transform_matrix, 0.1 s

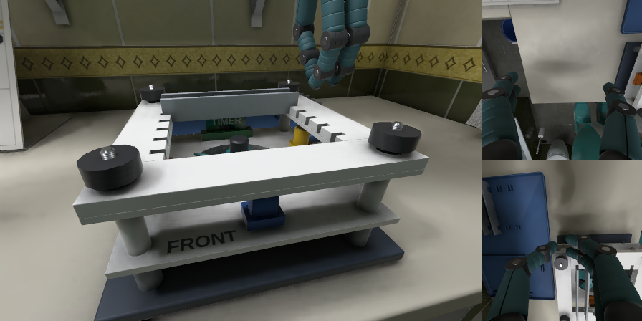R 450 -146 862, 9 -15 -99, -99 -9 -8, 12, tips 0 -15 146, 12 14 147, -12 14 147. L 382 268 903, 0 0 -100, 0 -100 0, 126, tips 0 75 145, 12 -74 147, -12 -74 147. Base. Head -8 29. Camera 181 -13 896, 86 -12 -49, -14 -99 0
right matrix: 0.074 -0.993 0.090 0.450 -0.985 -0.087 -0.147 -0.146 0.154 -0.078 -0.985 0.862; gripper: 0.012; thumb: 0.000 -0.015 0.146; index: 0.012 0.014 0.147; middle: -0.012 0.014 0.147
left matrix: 1.000 0.001 -0.001 0.382 0.001 -1.000 -0.005 0.268 -0.001 0.005 -1.000 0.903; gripper: 0.126; thumb: 0.000 0.075 0.145; index: 0.012 -0.074 0.147; middle: -0.012 -0.074 0.147
base: 0.000 0.000 0.000
head: -0.138 0.511

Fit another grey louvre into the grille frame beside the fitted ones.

right matrix: 0.065 -0.989 0.133 0.474 -0.979 -0.089 -0.183 -0.160 0.192 -0.118 -0.974 0.837; gripper: 0.011
left matrix: 1.000 0.001 0.000 0.382 0.001 -1.000 -0.004 0.269 0.000 0.004 -1.000 0.904
